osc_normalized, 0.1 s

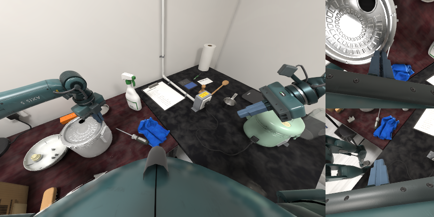R 336 -287 295, 11 70 -71, 99 -17 -1, 0. L 434 283 165, 0 0 -100, 86 -51 0, 4. Base. Head -2 47. Camera 109 -3 581, 68 -3 -74, -4 -100 0

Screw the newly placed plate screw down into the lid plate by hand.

[0.000, 0.000, 0.000, 0.000, 0.000, 0.000, 0.94, 0.002, -0.003, -0.001, -0.001, -0.002, -0.338, 1.00, 0.000, 0.000, 0.000, 0.000, 0.000]
